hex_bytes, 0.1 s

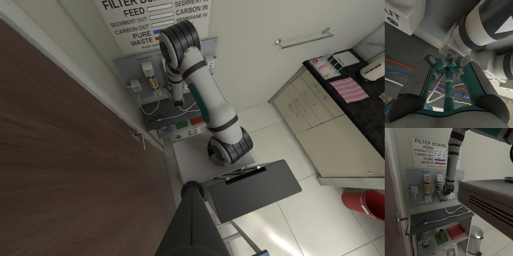R -137 827 613, -20 67 71, 97 22 6, 8, tips 0 -11 145, 10 -3 145, 5 9 144, -8 13 147, -16 -3 146. Base. Camera 1013, 0 93 36, 100 0 0

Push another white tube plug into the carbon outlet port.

7D38107F37FF7EA806FFF8008008008008008008008008008008008008008008008058007FF
